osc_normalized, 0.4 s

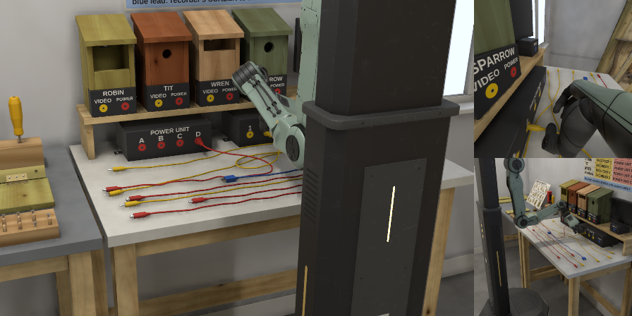R 544 -134 59, 47 -9 -88, -19 -98 0, 13, tips 22 33 129, 23 79 131, 8 52 90, -14 48 79. Base. Camera -976 626 630, 86 -36 -36, -38 -93 1

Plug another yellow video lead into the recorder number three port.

[-0.054, -0.508, 0.203, -0.017, -0.021, -0.332, 0.79, 0.000, 0.000, 0.000, 0.000, 0.000, 0.000, 0.000, 0.000, 0.000, 0.000, 0.000, 0.000, 0.000, 0.000, 0.000]
